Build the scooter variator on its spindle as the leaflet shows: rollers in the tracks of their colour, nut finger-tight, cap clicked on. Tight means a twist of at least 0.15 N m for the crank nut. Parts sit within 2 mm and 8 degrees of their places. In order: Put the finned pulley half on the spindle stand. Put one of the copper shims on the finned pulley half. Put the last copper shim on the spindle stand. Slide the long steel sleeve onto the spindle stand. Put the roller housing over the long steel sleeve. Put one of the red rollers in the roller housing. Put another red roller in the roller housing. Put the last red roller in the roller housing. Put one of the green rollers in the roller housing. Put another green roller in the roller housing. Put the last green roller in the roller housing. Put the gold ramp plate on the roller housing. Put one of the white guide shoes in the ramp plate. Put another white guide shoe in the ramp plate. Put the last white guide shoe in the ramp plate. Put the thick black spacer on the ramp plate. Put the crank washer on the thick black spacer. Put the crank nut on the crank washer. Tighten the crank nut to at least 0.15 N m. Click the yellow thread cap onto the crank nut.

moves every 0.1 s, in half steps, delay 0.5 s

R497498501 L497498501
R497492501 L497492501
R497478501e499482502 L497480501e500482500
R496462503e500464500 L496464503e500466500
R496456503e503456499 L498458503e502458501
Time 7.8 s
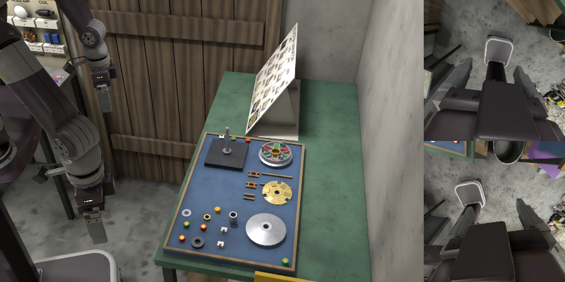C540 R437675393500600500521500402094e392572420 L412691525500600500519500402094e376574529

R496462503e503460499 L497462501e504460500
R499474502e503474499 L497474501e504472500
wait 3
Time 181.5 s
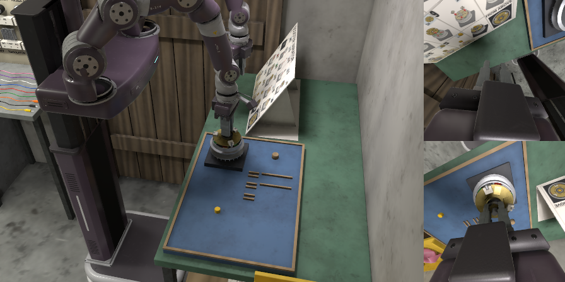C540 R508717518501600500544499590018e479597509 L518702579499600500426499433022e489581580

R497500498502616501500
R497500498502616501500
R497500498501616503500
R497500498501616503500
R497500498502616501500
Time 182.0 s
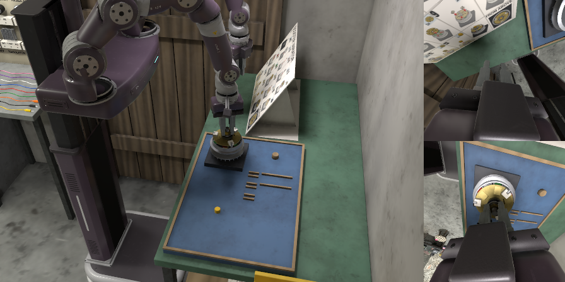C540 R508717518501600501600499507018e479597509 L518702579499600500426499433022e489581580

R497500498502616501500
R497500498502616501500
R497500498502618501500
R497500498502618501500
R497500498502616501500
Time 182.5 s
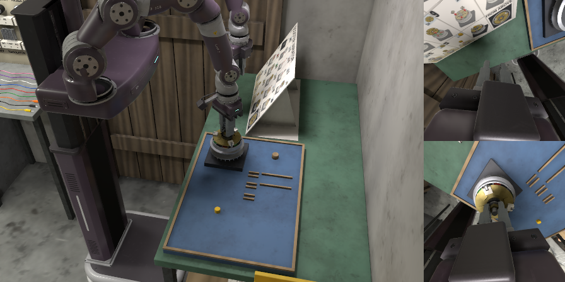C540 R508717518501600501552500415018e479597509 L518702579499600500426499433022e489581580

R497500498502616501500
R497500498500616500500
R497500498500616500500
R497500498500616500500
R497500498502616501500
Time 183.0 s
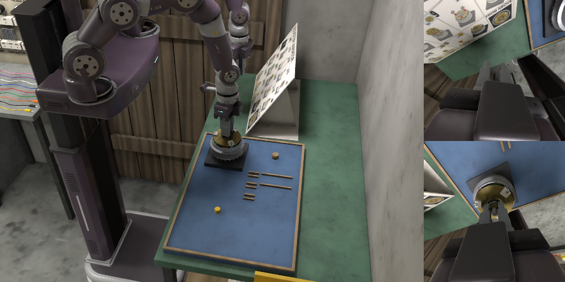C540 R508717518501600501448501415018e479597509 L518702579499600500426499433022e489581580

R497500498502616501500
R497500498500600500500
R497500498500570500500
R497500498500538500500
R497500498500516500500
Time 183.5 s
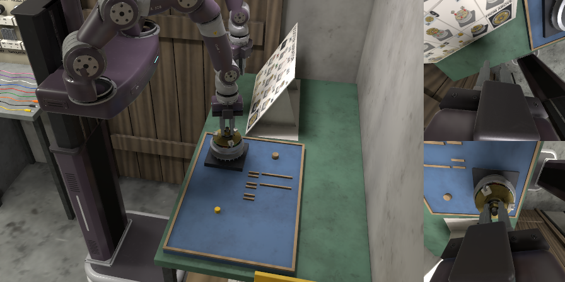C540 R508717518501600500400501507018e479597509 L518702579499600500426499433022e489581580

hold
hold
R497500498500498500510
hold
hold
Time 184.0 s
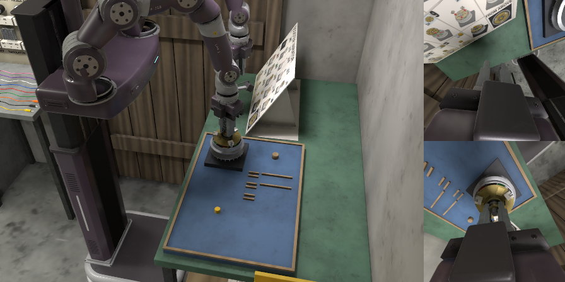C540 R508718518501600501426500568018e479597509 L518702579499600500426499433022e489581580

hold
R498496499500494500500
R498498499500470500500
R498498499500440500500
R498498499500412500500
R498498499501394498500
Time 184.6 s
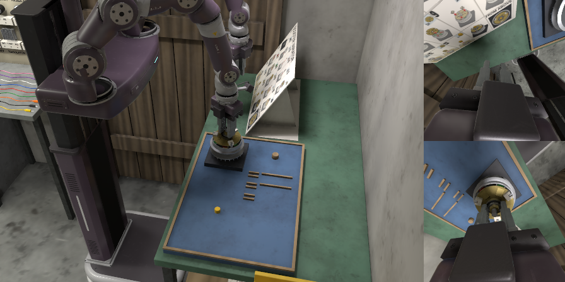C540 R507718518501600500427500568028e479598509 L518702579499600500426499433022e489581580

R498498499501386498500
R498498499500384500500
R498498499498384499500
R498498499498384499500
R498498499500384500500
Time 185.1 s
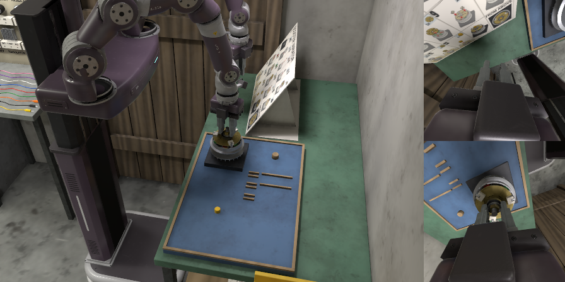C540 R508718518501600500406500533028e479598509 L518702579499600500426499433022e489581580

R498498499500384500500
R497500498500384500500
R497500498500384500500
R497498498500384500500
R498498499500384500500
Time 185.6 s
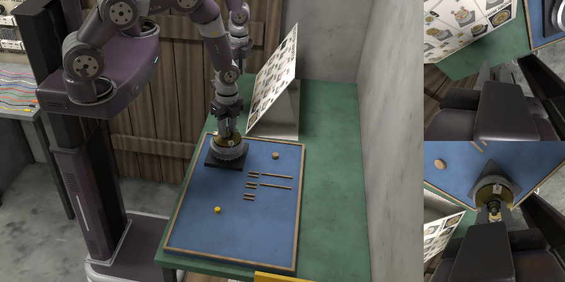C540 R508718518501600500427501432028e479598509 L518702579499600500426499433022e489581580

R498498499499384497500
R498498499499384497500
R497498501500384500500
R498498499500384500500
R497498498498384499500
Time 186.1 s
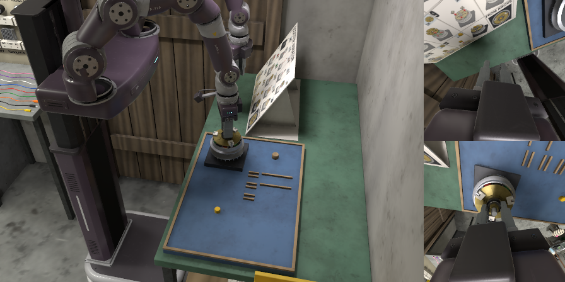C540 R508718518500600501527501404028e479598509 L518702579499600500426499433022e489581580

R497498498498384499500
R498498499500384500500
R498500499501384498500
R498500499501384498500
R498498499500388500500
